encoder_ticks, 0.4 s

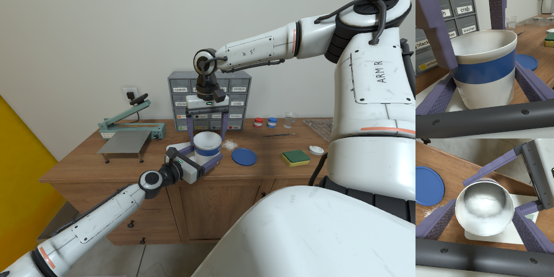R joints -24 129 23 103 -58 76 -121, 427 -372 934, 1 -1 -100, 55 84 0, 107. L joints 68 -12 -92 64 137 -9 111, 427 -380 871, 7 -98 -18, -100 -7 0, 101. Torso joints 254. Camera 131 -64 1240, 56 -59 -58, -72 -69 0
1770,3513,2305,3221,1389,2912,666,107,2816,1914,998,2777,3605,1948,3311,101,254

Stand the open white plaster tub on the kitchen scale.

1771,3513,2305,3222,1389,2911,667,93,2817,1916,996,2781,3605,1951,3312,128,255
